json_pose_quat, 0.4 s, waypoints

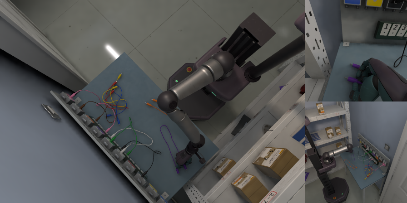R 543 294 7, 17 49 -86, 94 -33 0, 8, tips 17 30 106, 18 63 108, 7 43 75, -10 40 66, -22 39 59. Base. Camera 570 37 1497, -10 -11 -99, -74 68 0
{"arm": {"position": [0.543, 0.294, 0.007], "rotation": [0.156, -0.786, -0.557, -0.218], "gripper": 0.008, "thumb": [0.017, 0.030, 0.106], "index": [0.018, 0.063, 0.108], "middle": [0.007, 0.043, 0.075], "ring": [-0.010, 0.040, 0.066], "little": [-0.022, 0.039, 0.059]}, "base": [0.000, 0.000, 0.000]}

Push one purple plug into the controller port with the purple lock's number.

{"arm": {"position": [0.543, 0.296, -0.003], "rotation": [0.155, -0.787, -0.556, -0.218], "middle": [0.006, 0.043, 0.075], "ring": [-0.010, 0.041, 0.066], "little": [-0.021, 0.039, 0.060]}}
